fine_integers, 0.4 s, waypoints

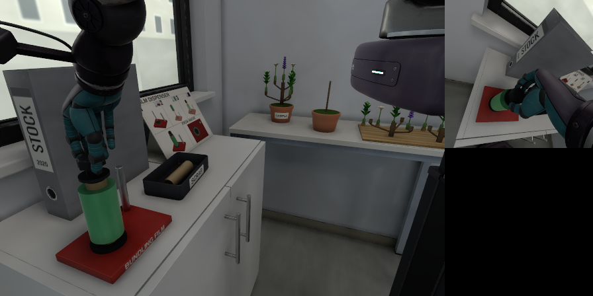R 574 149 182, -1 2 -100, 85 -53 -2, 34, tips 18 22 124, 22 72 125, 4 70 124, -13 65 122, -28 68 110. Base. Camera 293 467 344, 19 -91 -36, -98 -19 -1
57406,14853,18217,-27244,-15130,-42,3359,1811,2211,12441,2218,7160,12528,404,6981,12449,-1290,6536,12198,-2800,6760,10963,0,0,0

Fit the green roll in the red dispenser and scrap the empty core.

57467,14989,18180,-31353,-1311,-46,1857,1781,5579,11250,2060,5270,12016,500,6156,12247,-1291,6530,12201,-2793,6745,10961,1,-20,-2
